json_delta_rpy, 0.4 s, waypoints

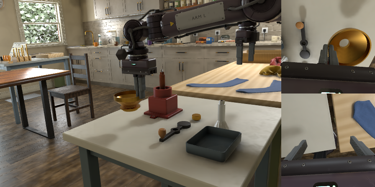R 416 -152 997, 0 0 -100, 0 -100 0, 110. L 571 326 930, 0 -1 -100, 99 11 0, 2. Base. Camera 21 873 1127, 69 -68 -24, -71 -70 -6

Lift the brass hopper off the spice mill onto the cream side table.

{"right": {"position": {"x": 0.0, "y": 0.0, "z": -0.1}}, "left": {"position": {"x": -0.5, "y": 11.5, "z": -57.9}, "rotation": {"roll": 0.3, "pitch": -0.3, "yaw": 0.0}, "grip": 0.00}, "base": {"forward": 0.0, "left": -0.2, "turn_left": 0.0}}
